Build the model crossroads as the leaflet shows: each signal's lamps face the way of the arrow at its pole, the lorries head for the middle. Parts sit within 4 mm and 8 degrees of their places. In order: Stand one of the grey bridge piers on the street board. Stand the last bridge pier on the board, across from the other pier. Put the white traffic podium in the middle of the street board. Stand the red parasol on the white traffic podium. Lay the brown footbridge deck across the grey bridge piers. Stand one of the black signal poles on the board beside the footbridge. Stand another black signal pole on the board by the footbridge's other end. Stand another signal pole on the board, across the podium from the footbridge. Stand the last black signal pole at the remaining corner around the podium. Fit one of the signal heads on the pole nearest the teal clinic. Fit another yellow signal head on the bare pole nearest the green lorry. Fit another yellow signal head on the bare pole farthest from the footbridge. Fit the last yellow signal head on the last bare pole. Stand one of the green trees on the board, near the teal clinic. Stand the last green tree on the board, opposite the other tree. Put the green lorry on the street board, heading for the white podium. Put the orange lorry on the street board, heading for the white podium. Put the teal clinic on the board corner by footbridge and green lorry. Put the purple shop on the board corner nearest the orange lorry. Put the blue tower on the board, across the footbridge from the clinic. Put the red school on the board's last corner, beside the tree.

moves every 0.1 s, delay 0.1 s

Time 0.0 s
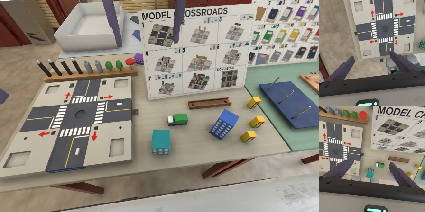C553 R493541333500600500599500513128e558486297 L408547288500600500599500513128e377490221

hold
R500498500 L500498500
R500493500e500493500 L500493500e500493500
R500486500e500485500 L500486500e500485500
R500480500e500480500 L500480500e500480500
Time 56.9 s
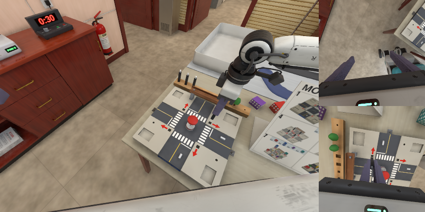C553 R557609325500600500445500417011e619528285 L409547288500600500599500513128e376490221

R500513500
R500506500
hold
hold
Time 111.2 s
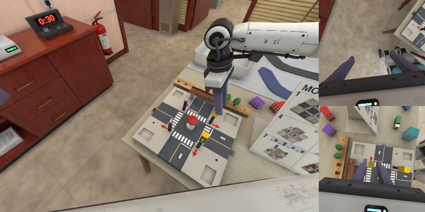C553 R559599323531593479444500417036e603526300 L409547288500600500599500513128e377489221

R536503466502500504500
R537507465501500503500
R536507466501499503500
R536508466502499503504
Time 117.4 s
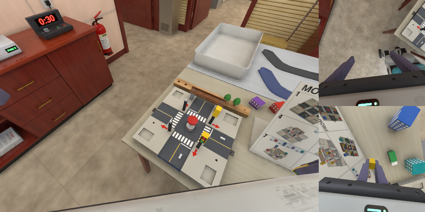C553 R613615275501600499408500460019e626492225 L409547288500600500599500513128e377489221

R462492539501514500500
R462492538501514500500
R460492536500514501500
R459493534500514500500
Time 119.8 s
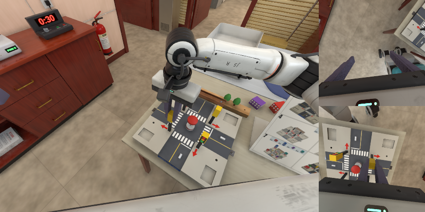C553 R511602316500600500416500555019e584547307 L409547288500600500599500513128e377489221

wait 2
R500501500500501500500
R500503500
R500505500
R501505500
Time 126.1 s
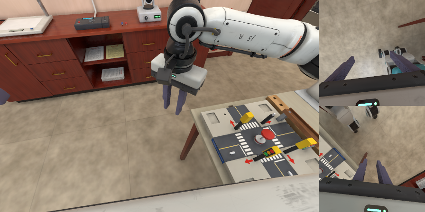C553 R511589315500600500417500556034e585534308 L409547288500600500599500513128e377489221

B442499506
B446500506
B454500505
B465500504
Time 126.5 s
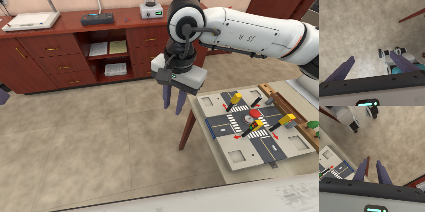C553 R511589316500600500417500555034e585534309 L409547288500600500599500513128e376489221

B478500502
hold
B502500493
B508500481
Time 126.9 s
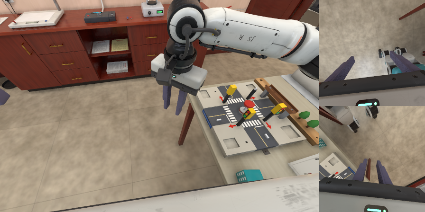C553 R511589316500600500417500556034e585534309 L409547288500600500599500513128e376490222

B511500467
R502500500 L501500501 B514499456
B517499446
B520499437
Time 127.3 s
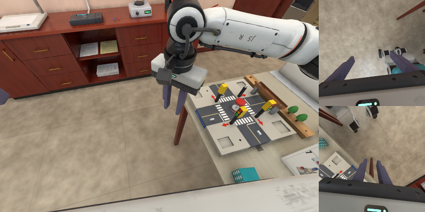C553 R511589316500600500417500556034e585534309 L409547288500600500599500513128e377489221

B522499431
B523498428
B523498428
L501499500 B523498429
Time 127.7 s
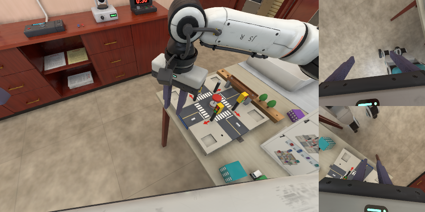C553 R511589316500600500417500556034e585534308 L409547288500600500599500513128e377489221

B521499433
L500500500 B519499440
B516499450
B513499460
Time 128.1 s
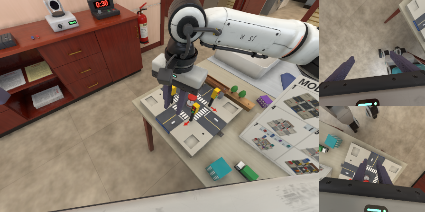C553 R511589315500600500417500556034e585534308 L409547288500600499599500513128e377489221

B509500472
L499500499 B505500485
R498500499 L498500498
hold
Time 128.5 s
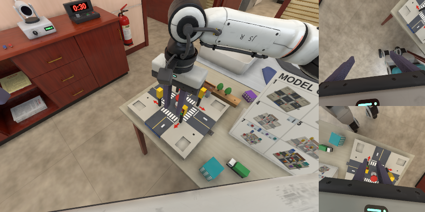C553 R511589315500600500417500555034e585534308 L409547288500600499599500513128e377489221

R500500500
hold
hold
hold
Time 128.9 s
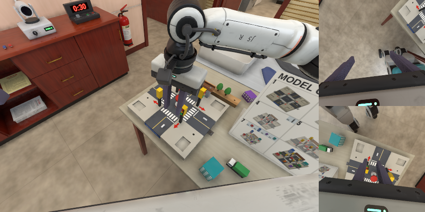C553 R511589316500600500417500556034e585534309 L408547288500600500599500513128e377489221

hold
R500490500
R501478500e499482500
R503466500500501500500e502470498
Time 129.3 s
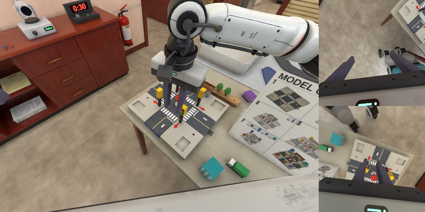C553 R511587315500600500417500556034e585534309 L408547288500600500599500513128e377490221

R507459501500502500500e505464495
R515455503501504499500e509462491
R523455504501506499500e517460485
R534466505501509499500e526471481
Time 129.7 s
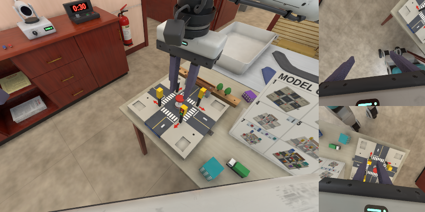C553 R516568316501600501419500559034e587519306 L408547288500600500599500513128e377489221

R544478507502512498500e533480477
R551490508502513498500e537491475
R553498508501514498500e536502476
R554501508501514497500
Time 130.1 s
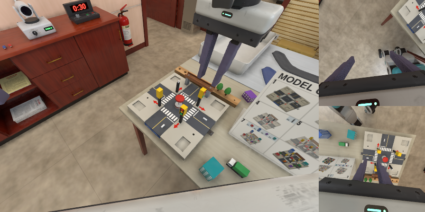C553 R536559320503600503432499573034e602509296 L408547288500600500599500513128e377489221

R553501508502514497506
R553500508502514496500
R553500508501514496500
R553501508501514497500
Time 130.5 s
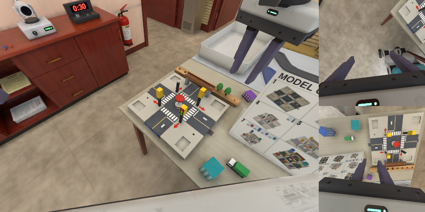C553 R560560323508600505449500586040e616513286 L408547288500600500599500513128e377489221

R554501508502514497500
R554501508501514496500
R553500508501514496500
R552500509501514496500e511504483
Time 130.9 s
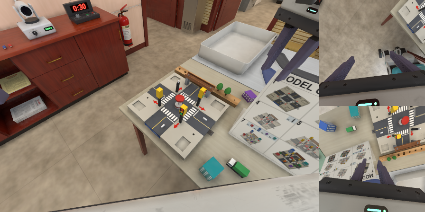C553 R584560327513599504469500595040e625518276 L408547288500600500599500513128e377489221

R553500508501514496500
R553500508501514496500
R553501507501514496500
R553501505500514496500e505500489
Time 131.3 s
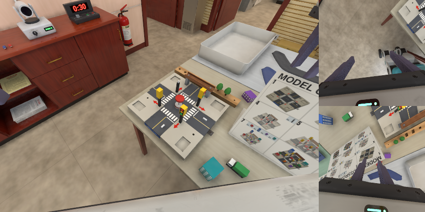C553 R607560330518598502491500600040e629521269 L408547288500600500599500513128e377489221

R553501503500514496500e504497490
R554499500500514496500e503499492
R554500496500514495500e503501493
R553500491500514495500e504502490
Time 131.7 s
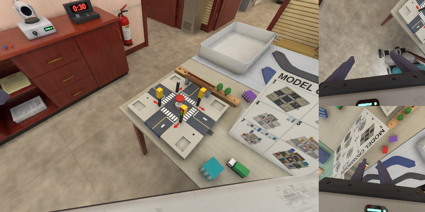C553 R631561330522597496513501599040e631521265 L408547288500600500599500513128e377489221

R552500487500514496500e504501491
R551500484500514496500e504502491
R550500482499513496500e503502492
R548499479499513496500e502501491
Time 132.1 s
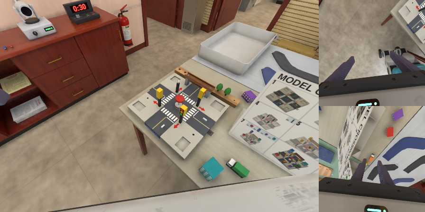C553 R654562324525596490534501594040e633523260 L408548288500600500599500513128e376490221

R547499476499513496500
R547499474499513496500
R547500474499513496500
R546502475499513496500
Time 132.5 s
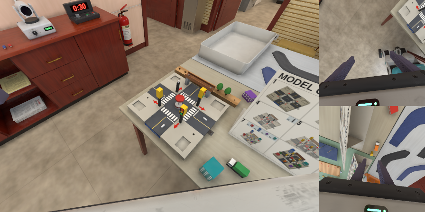C553 R675561312526595483552501585040e634523258 L408547288500600500599500513128e377489221

R544506476498512497500
R538520480498510497500
R531535484499508497500
R522545489499506497500
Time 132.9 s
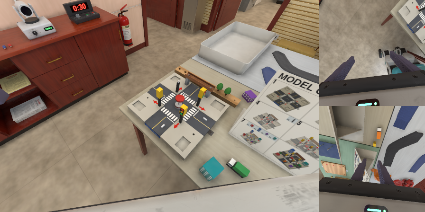C553 R693568302525594476566501575040e634523259 L408547288500600500599500513128e377489221

R515550493500504498500
R510552496500502499500
R507552497500502499500
R505552499
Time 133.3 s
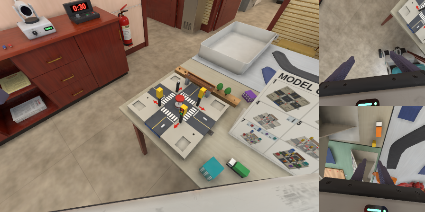C553 R699591299526593473571501571040e634528259 L408547288500600500599500513128e377489221

R503552500
R502546500
R501537500501500500500
R501527500
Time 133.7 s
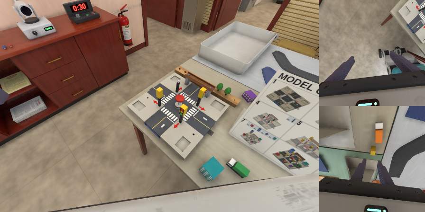C553 R701612298526592472572500570040e633533262 L408547288500600500599500513128e377489221

R500518501
R500509501
hold
hold
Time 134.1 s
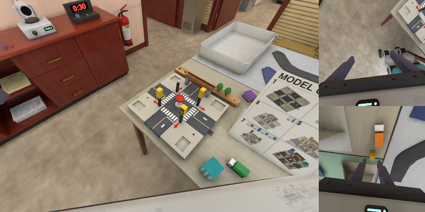C553 R701619298526593473572500570040e632536265 L408547288500600500599500513128e377489221

hold
R499505500
R499511500500499500500
R500516500
R500518500501499501500
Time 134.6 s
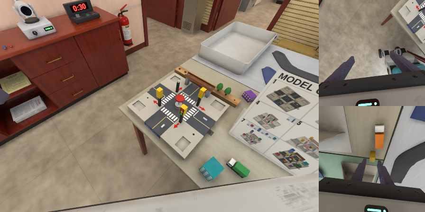C553 R701621298527593473571500570040e632537266 L408547288500600500599500513128e377489221

R500515500
R500510500500500500460
R500505500
R500502500
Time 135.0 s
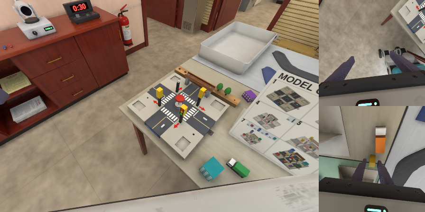C553 R701628298526593474571500571040e630541268 L408547288500600500599500513128e377489221

hold
hold
hold
hold
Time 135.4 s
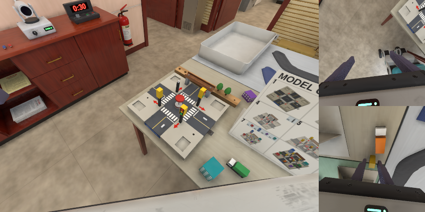C553 R701629298526593474571500571040e630541269 L408547288500600500599500513128e377489221

hold
hold
R500493500
R500484500500499500500
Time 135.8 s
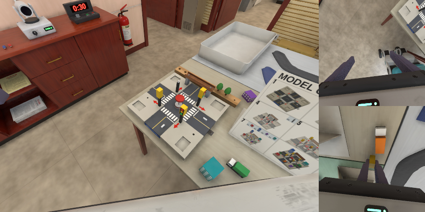C553 R701629298526593474571500571019e630541269 L408547288500600500599500513128e377489221

R499474501
R495467504500497500500
R488462511500493500500
R481461519499488500500
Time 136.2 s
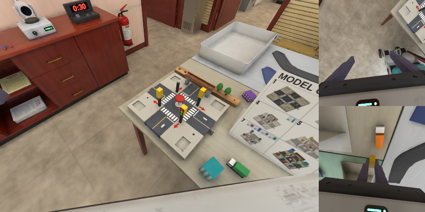C553 R700618299527593475569500573019e633535262 L408547288500600500599500513128e377489221

R475470525499485500500
R471482528499482500500
R469492530499481500500
R469497531500481501500
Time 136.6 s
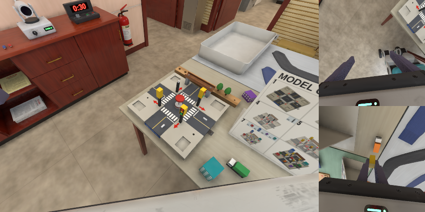C553 R689605309532593481551500586019e636532255 L408547288500600500599500513128e377489221

R469498531500481501500
R469498530500481500500
R469499530500481500500e497495507
R469499530500482501500e496494510
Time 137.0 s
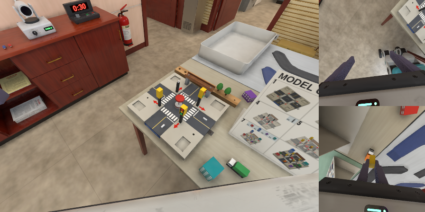C553 R676603323537592491524500597019e635532256 L408547288500600500599500513128e377489221

R469498531500482501500e495495511
R469498531500481501500e496497511
R469497531501481501500e495495512
R469498530500481500500
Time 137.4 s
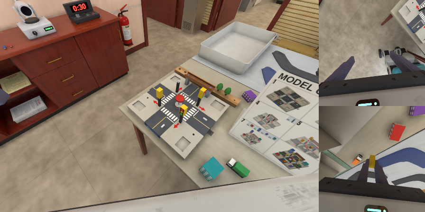C553 R662603337537593501495501600019e633530261 L408547288500600500599500513128e377489221

R469498530500481500500
R469499530501481500500
R469498530501481501500
R469497530500481501500
